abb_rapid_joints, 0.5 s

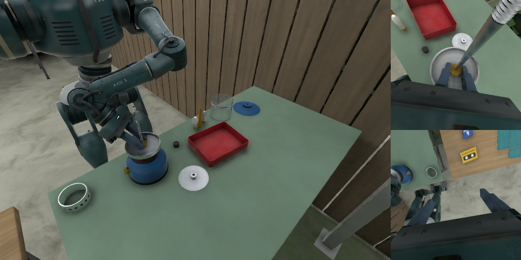R joints 153 -12 118 104 30 75 113, 323 -446 453, 0 0 -100, 0 -100 0, 110. L joints 74 -6 -104 90 49 -113 143, 405 -19 140, 47 47 -75, 71 -71 0, 25. Torso joints 438. Base. Camera 857 -179 570, -58 50 -65, 65 76 0
T_ROB_R: MoveAbsJ [153.4,-12.3,118.4,104.3,30.1,74.9,113.5], vmax, fine, tool0;
T_ROB_R: g_MoveTo 110.0;
T_ROB_L: MoveAbsJ [73.5,-6.5,-104.1,90.1,49.2,-112.6,142.7], vmax, fine, tool0;
T_ROB_L: g_MoveTo 25.0;
Set_torso [438.0];
Set_base [0.0,0.0,0.0];

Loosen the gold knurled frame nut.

T_ROB_L: MoveAbsJ [75.7,-6.0,-106.1,92.1,50.2,-110.4,142.0], vmax, fine, tool0;
T_ROB_L: g_MoveTo 42.0;
